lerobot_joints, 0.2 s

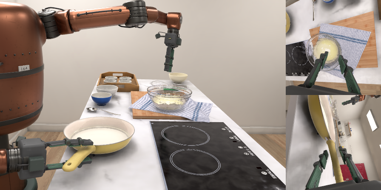R joints 59 47 -86 93 -142 -21 -66, 523 72 64, 28 95 -13, -3 15 99, 45. L joints 89 60 111 70 78 101 88, 296 807 216, 8 -23 -97, -31 92 -24, 44. Torso joints 496. Camera 1104 -350 450, -62 73 -27, 75 66 4
{"right_j1.pos": 59.3, "right_j2.pos": 47.3, "right_j3.pos": -86.2, "right_j4.pos": 92.9, "right_j5.pos": -142.4, "right_j6.pos": -21.4, "right_j7.pos": -65.5, "right_grip.pos": 33, "left_j1.pos": 89.0, "left_j2.pos": 59.8, "left_j3.pos": 111.2, "left_j4.pos": 70.4, "left_j5.pos": 77.9, "left_j6.pos": 100.9, "left_j7.pos": 88.1, "left_grip.pos": 32, "t1.pos": 496.2}

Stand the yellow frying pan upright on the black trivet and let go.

{"right_j1.pos": 59.3, "right_j2.pos": 48.0, "right_j3.pos": -86.3, "right_j4.pos": 93.4, "right_j5.pos": -142.4, "right_j6.pos": -21.6, "right_j7.pos": -65.5, "right_grip.pos": 33, "left_j1.pos": 89.1, "left_j2.pos": 59.8, "left_j3.pos": 111.1, "left_j4.pos": 70.4, "left_j5.pos": 77.9, "left_j6.pos": 100.9, "left_j7.pos": 88.1, "left_grip.pos": 32, "t1.pos": 496.2}
